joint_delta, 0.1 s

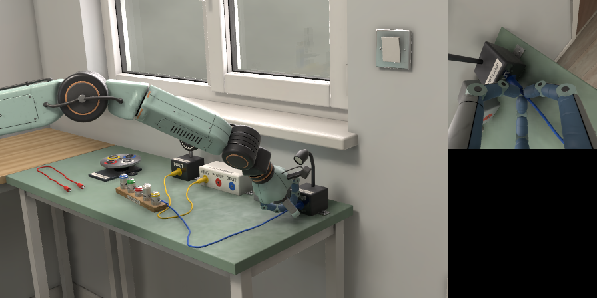R joints 32 67 45 -129 -37 -74, 715 -344 24, 64 8 -76, -76 -11 -65, 8, tips 0 -13 131, 10 5 131, -11 5 131. Torso joints 248. Base. Camera -295 -1435 601, 58 77 -27, 79 -61 -6

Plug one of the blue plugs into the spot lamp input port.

R500497505502501497520t500491502i509506501m492506501 B500500500
